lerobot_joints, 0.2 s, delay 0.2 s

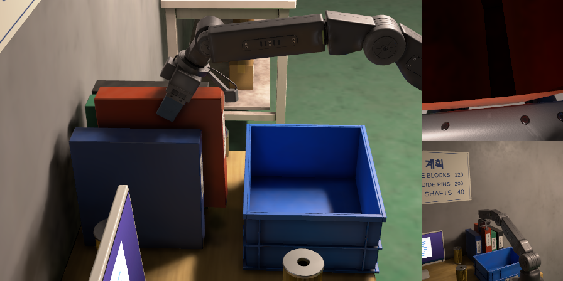R joints -22 51 45 -2 55 4, 650 199 302, 46 15 -88, -32 95 0, 56. Camera 39 1328 1004, 35 -77 -53, -91 -41 -2
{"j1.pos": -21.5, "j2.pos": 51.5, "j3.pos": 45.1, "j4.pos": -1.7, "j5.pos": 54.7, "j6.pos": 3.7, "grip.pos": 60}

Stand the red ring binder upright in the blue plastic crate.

{"j1.pos": -21.5, "j2.pos": 48.8, "j3.pos": 38.3, "j4.pos": -1.4, "j5.pos": 62.5, "j6.pos": 2.6, "grip.pos": 49}
